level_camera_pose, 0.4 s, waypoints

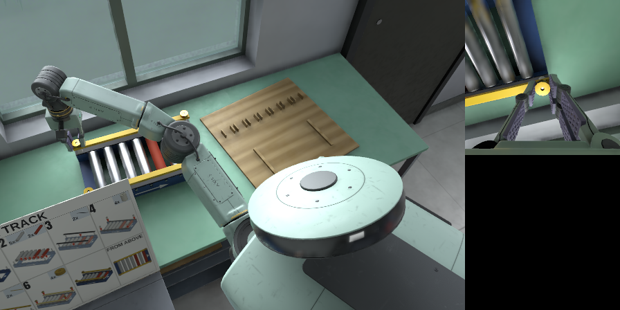R -429 981 730, 0 100 0, -99 0 -15, 24. Base. Camera 1083, 4 81 58, 100 -5 0
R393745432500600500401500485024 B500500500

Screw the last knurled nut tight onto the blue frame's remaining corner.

R393745433500600500428500569014
